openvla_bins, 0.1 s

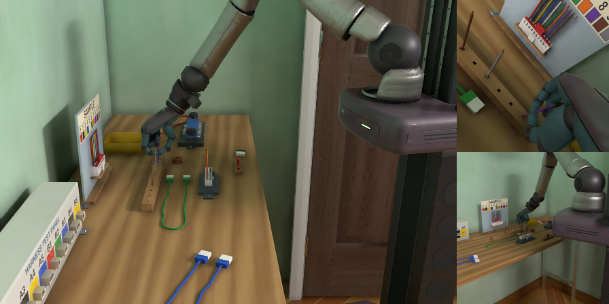R -195 11 1406, -1 94 35, -95 10 -30, 0, tips 17 40 106, 19 52 108, 7 43 69, -10 40 61, -21 39 55. Base. Camera 548, 1 -94 -35

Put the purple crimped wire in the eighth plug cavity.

128 128 128 128 128 128 0 128 128 128 128 128 127 128 128 127 128 128 127 127 128 127 128 128 128
